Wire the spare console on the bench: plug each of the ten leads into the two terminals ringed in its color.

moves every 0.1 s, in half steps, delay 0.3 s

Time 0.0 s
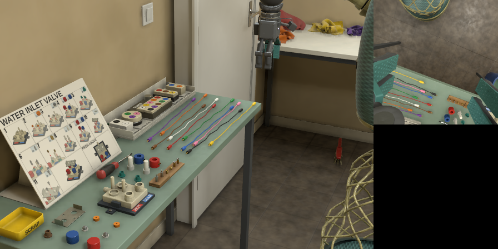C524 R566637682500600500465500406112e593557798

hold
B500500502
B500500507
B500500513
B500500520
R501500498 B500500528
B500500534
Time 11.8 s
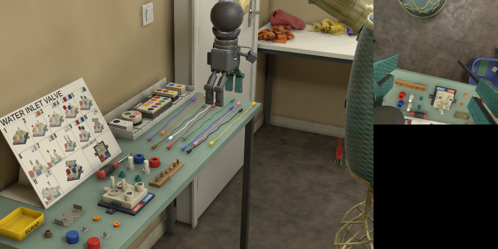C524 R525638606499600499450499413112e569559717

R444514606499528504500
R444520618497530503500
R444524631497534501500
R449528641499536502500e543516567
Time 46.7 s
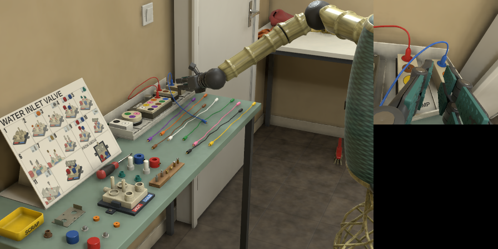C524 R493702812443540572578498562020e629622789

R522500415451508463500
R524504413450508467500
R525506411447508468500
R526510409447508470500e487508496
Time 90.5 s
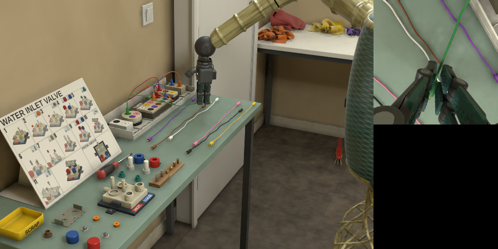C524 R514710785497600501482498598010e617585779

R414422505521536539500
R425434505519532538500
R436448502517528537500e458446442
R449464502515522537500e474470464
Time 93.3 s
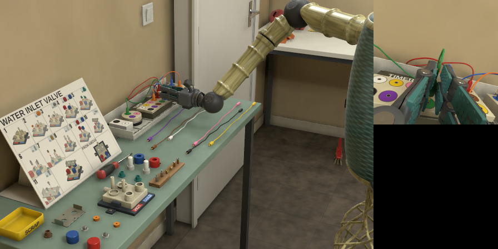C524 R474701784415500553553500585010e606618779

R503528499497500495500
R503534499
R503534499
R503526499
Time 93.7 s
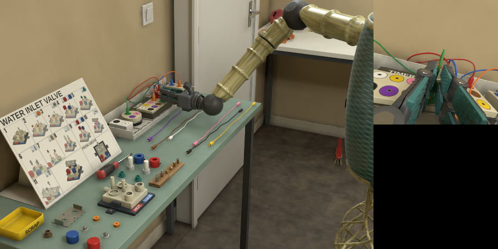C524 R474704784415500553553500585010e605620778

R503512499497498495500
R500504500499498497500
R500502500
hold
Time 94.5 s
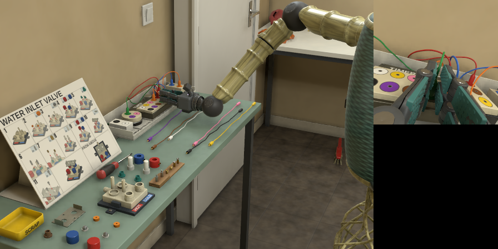C524 R474705784415500553553500585010e605621778

hold
hold
hold
hold
R500500500
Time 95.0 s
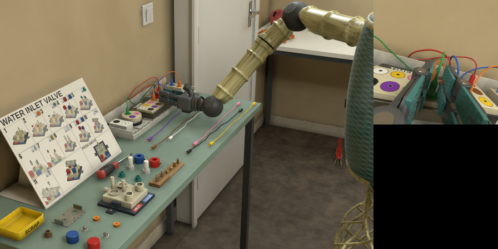C524 R474705784415500553553500585020e605621778

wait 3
R527494482499502497500
R550490462496506494500
R554488446483516488500
R541488440473528480500
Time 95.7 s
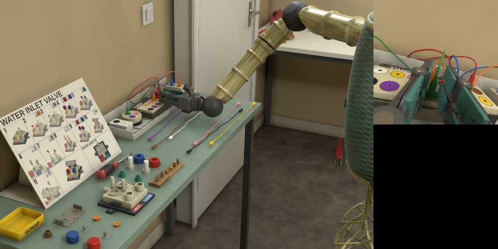C524 R474706784415500553553500585020e605621778

R531492439466534474500
R524494439463538471500
R524494440461538470500
R524496439461538472500
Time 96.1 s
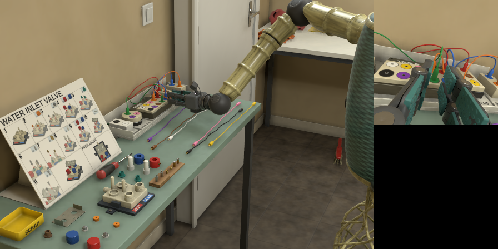C524 R485704774422514561562504578020e609615780

R525496437460538474500
R525496437460538474500
R523498436459538478500
R524500434458540482500
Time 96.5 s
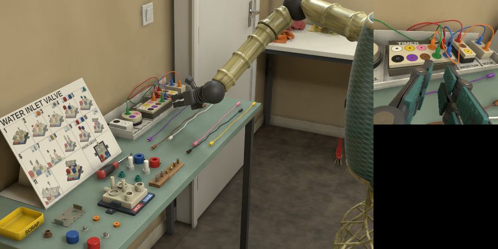C524 R490703762446546571582508557020e604609777

R526502433456540486500
R526502433456540487500
R524504432456542492500
R524506432455542496500
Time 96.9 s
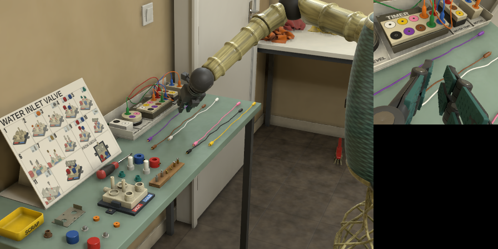C524 R495702750471570565594507534020e600609774

R525508430456542498500
R525510430458542501500
R524512432457544503500
R524514434457542503500
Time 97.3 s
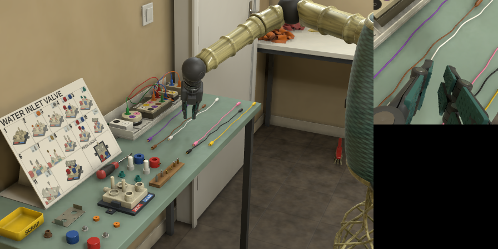C524 R501703734495591542600506498020e599613774

R519522443465534505500
R514528458475526504500
R508520475484514503500
R503508491
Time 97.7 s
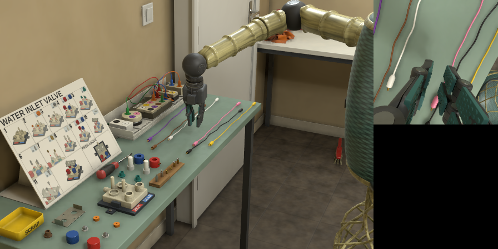C524 R507706720502599512594502467020e603620777

hold
hold
hold
hold
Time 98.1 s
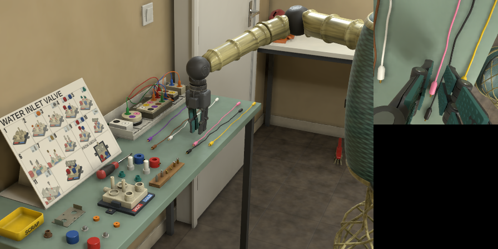C524 R509710714501600500590499456020e606625779

R500500500
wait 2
R498520480
R495540463502500501500
R495546469
R498536487
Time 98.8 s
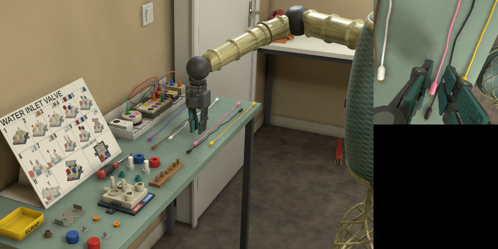C524 R509710714501600500590499456020e606625779

R500518500
hold
R500504500
hold
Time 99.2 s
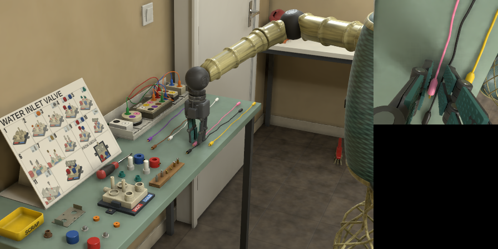C524 R508717709501600501590500456020e602629776

R501502498500498500480
hold
hold
hold
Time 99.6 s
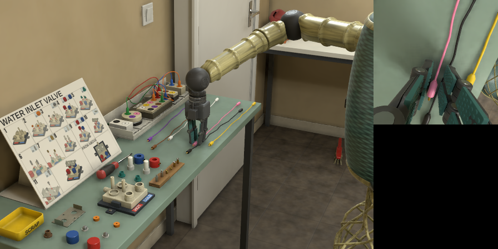C524 R508719709500600500590500456020e602629776

R497496501
R494466504504498499500
R489436509511492499500e489466494
R475432519524478497500
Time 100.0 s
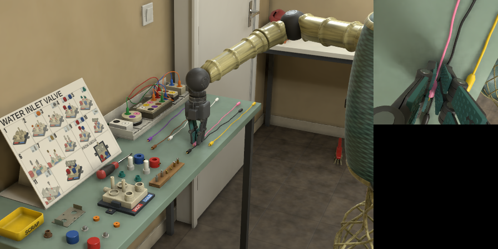C524 R508719709500600500590500457010e602629776

R461450527537466495500
R451464534544460495500
R450468536546458496500
R451470539545456498500
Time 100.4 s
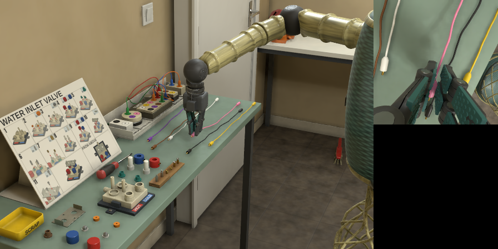C524 R505708711501600509593503464010e600622775

R451470539544456500500
R447474539546458502500
R447480539546458507500
R444484541547458511500
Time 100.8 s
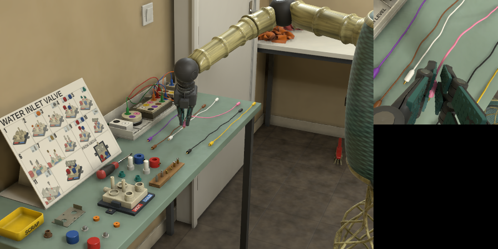C524 R496702718497593535599506491010e589612766

R444486543546460513500
R443490540543460516500
R442494542542458520500e497496495
R442498542542458525500
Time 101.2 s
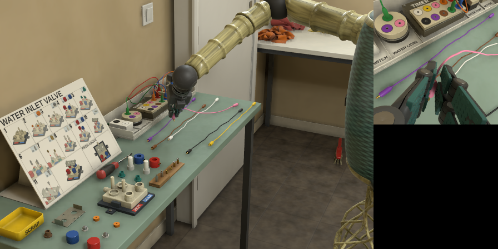C524 R485698727480577560597506524010e583604760

R444500543542460526500
R443500540540460526500
R443504540540458526500
R440510541537460527500
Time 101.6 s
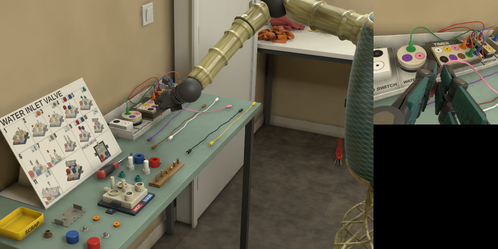C524 R471696737449548571583506556010e581603758

R442514542533464528500
R451518534520476521500
R463520524510486516500
R480512510
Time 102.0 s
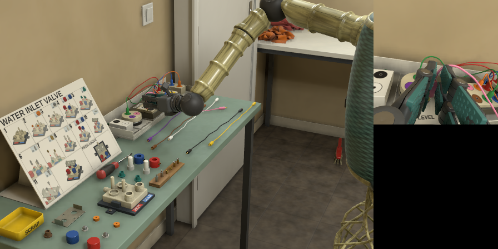C524 R458696746423516562563500578010e580607757

hold
hold
hold
hold
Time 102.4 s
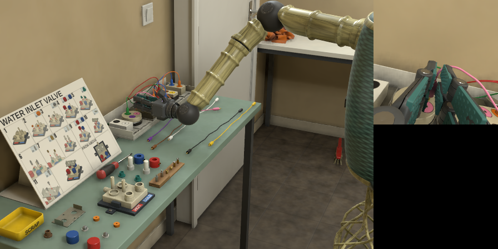C524 R450699751415500553553499585010e578616756

hold
hold
hold
hold
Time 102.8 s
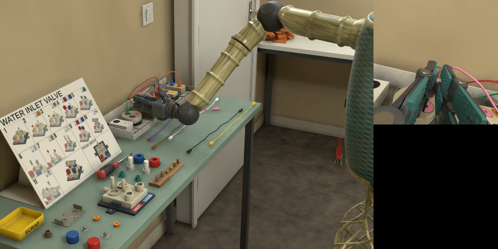C524 R450699751415500553553500585010e578616756

hold
hold
hold
hold
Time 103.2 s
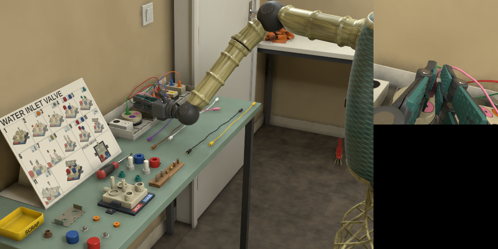C524 R450699751415500553553500585010e578616756

hold
hold
hold
hold
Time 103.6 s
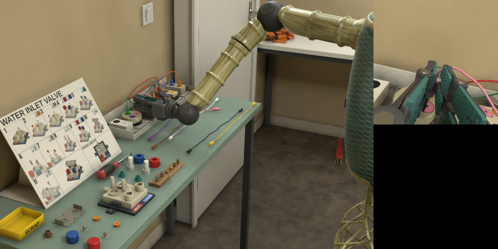C524 R450700751415500553553500585010e578616756

hold
hold
hold
hold
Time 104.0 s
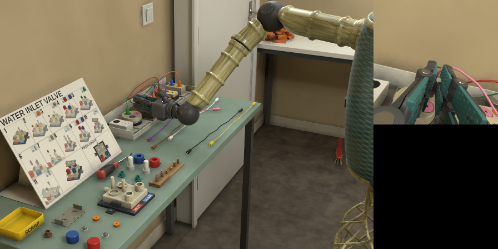C524 R450700751415500553553500585010e578616756

hold
hold
hold
R503506499499500502500
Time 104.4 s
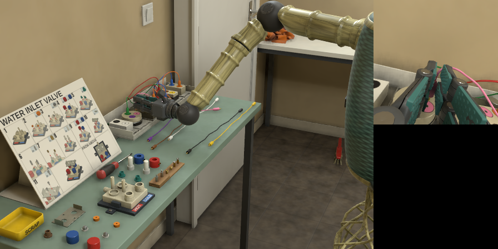C524 R450700751415500553553500585010e578616756

R503514499
R503518499
R500514500
R500514500
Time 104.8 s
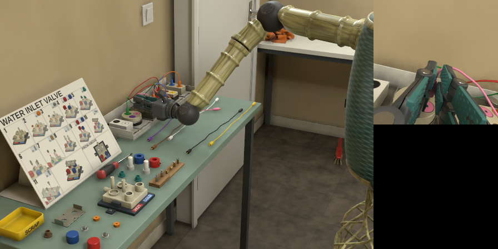C524 R450700751415500553553500585010e578616756

R501518498499500497500
R501528498
R503534499497498495500
R503534499496498494500
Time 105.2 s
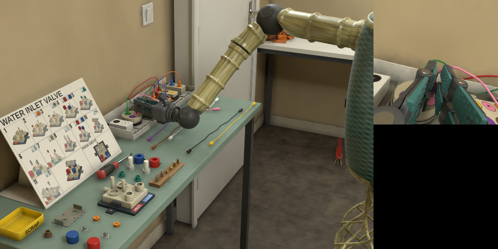C524 R450703751415499553553500585010e577619756

R503522499
R502512501497500497500
R500504500499500497500
R500500500501500498500e497492497
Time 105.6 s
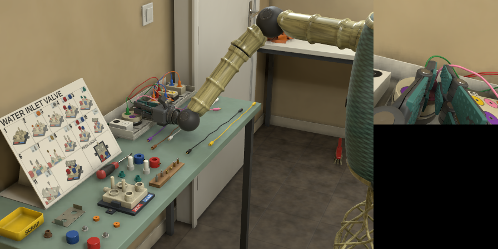C524 R450705751415499553553500585010e577621756

Re497494497
hold
hold
hold
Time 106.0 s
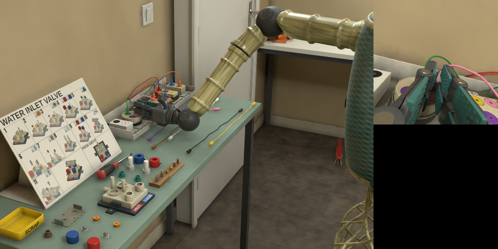C524 R450705751415499553553500585010e577620755

R500500500500500500510
hold
hold
hold
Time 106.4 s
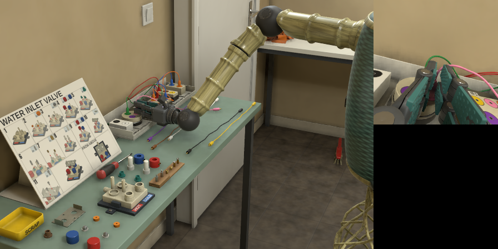C524 R450705751415499553553500585010e577620755

hold
hold
R528496484
R555492474500500494500
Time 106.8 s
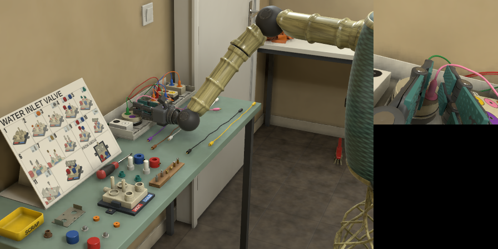C524 R450705751415499553553500585020e577620755

R569490489498498474500
R570490512498498455500e546406534
R565490528497496446500e548394528
R560494535498496442500e543392516
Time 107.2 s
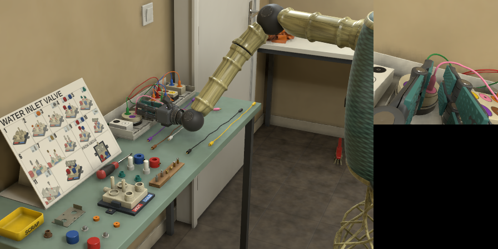C524 R456705749415501553553499585020e579617758

R558494536497496440500e539388504
R560496537495496439500e529388489
R561494537494494441500e518384470
R563496538494492441500e507384454
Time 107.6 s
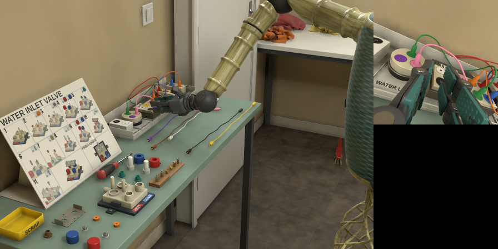C524 R470703754420531551547482586020e589597764

R561498537491490444500e496392442
R560500535489488450500e481398422
R549500529489490458500e471416417
R535498522491492470500e467440422
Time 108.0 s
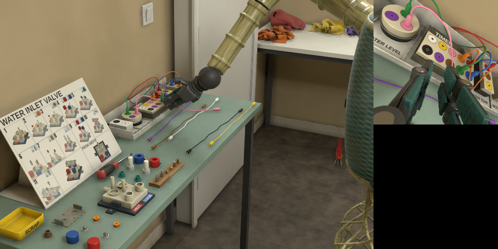C524 R482703761435560546534469589020e593574759

R526498517492492479500e464456425
R527500515492492480500e467466434
R526498517494492481500e484480465
R524500516493492483500e514498515
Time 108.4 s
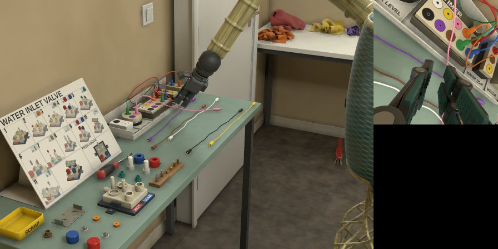C524 R494703768456582536515467593020e589558745

R530506518492490480500e553520574
R537508523488488479500e575536605
R541508524484486478500e575540598
R541506522485486476500e565542583
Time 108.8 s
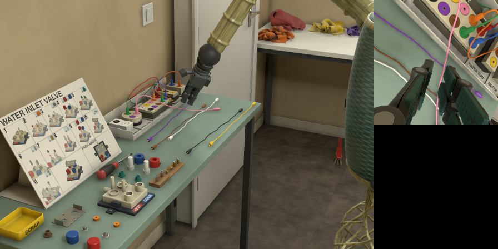C524 R499703771464588530506470595020e587553739

R546508526482482471500e569558586
R557512531477478467500e570570586
R556520535478480472500e556574571
R544530527484484478500e532566549
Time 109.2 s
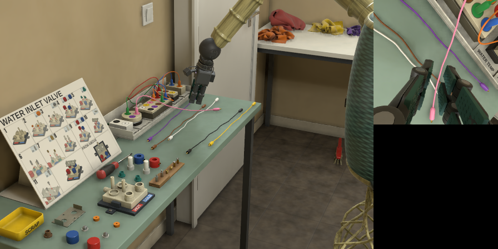C524 R508705777478596517492481598020e602561759

R523524512492490487500
R508508503
R501498498501500498500
hold
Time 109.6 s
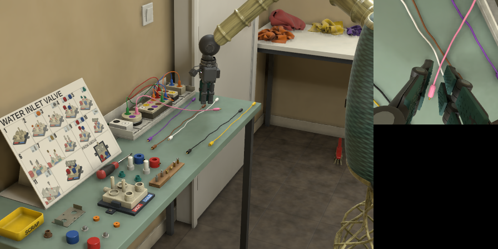C524 R518708783495600502477497597020e613576773

R500500500
R513514506
R529530516501500498500
R529538516
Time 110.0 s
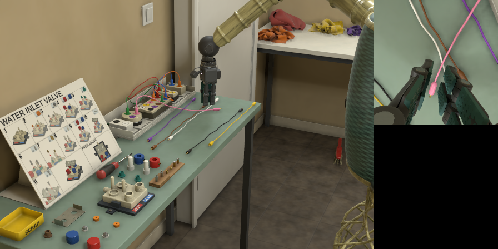C524 R519710783500600500474500597020e613577774

R515538507
R502526501
R499508497
hold
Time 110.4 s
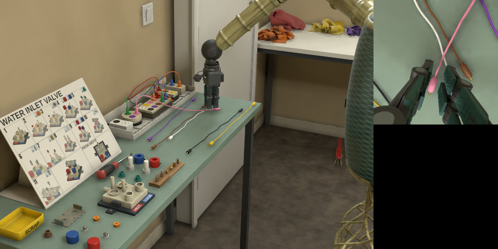C524 R524715786501600500474500597020e615580776

hold
R500500500500500500480
hold
hold
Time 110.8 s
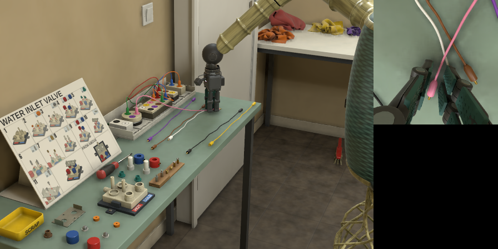C524 R524719786501600500474500597020e614582776

hold
hold
R498476499500502500500
R494446498502504501500
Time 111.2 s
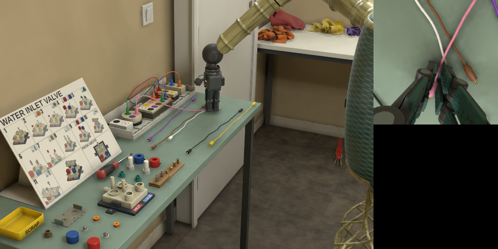C524 R524719786501600500474500597010e614582776

R469426498506512508500
R439428499512522515500e479450468
R411434500516532520500e455446451
R396436502519540525500e438446438
